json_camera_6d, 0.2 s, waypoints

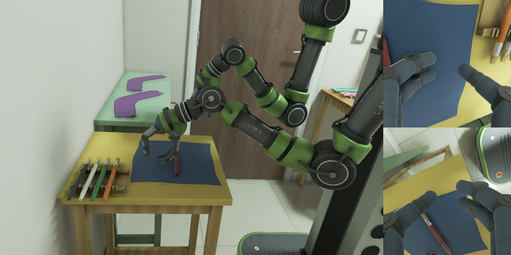R 50 -60 1009, -8 91 41, 97 17 -19, 23, tips 0 -21 145, 12 19 146, -12 19 146. L -109 81 816, -46 82 34, -88 -40 -24, 28, tips 0 23 145, 12 -22 147, -12 -22 147. Base. Camera 465, 8 -91 -41
{"right": {"position": [0.050, -0.060, 1.009], "rotation": [0.239, -0.378, 0.895, 0.968, 0.171, -0.186], "gripper": 0.023, "thumb": [0.000, -0.021, 0.145], "index": [0.012, 0.019, 0.146], "middle": [-0.012, 0.019, 0.146]}, "left": {"position": [-0.109, 0.081, 0.816], "rotation": [0.059, 0.416, -0.907, -0.884, -0.401, -0.241], "gripper": 0.028, "thumb": [0.000, 0.023, 0.145], "index": [0.012, -0.022, 0.147], "middle": [-0.012, -0.022, 0.147]}, "base": [0.000, 0.000, 0.000]}

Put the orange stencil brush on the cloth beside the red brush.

{"right": {"position": [0.050, -0.060, 1.009], "rotation": [0.239, -0.378, 0.894, 0.968, 0.171, -0.186], "gripper": 0.024, "thumb": [0.000, -0.021, 0.146], "index": [0.012, 0.020, 0.146], "middle": [-0.012, 0.020, 0.146]}, "left": {"position": [-0.153, 0.099, 0.765], "rotation": [0.060, 0.413, -0.909, -0.868, -0.429, -0.252], "gripper": 0.028, "thumb": [0.000, 0.022, 0.145], "index": [0.012, -0.022, 0.147], "middle": [-0.012, -0.022, 0.147]}, "base": [0.000, 0.000, 0.000]}
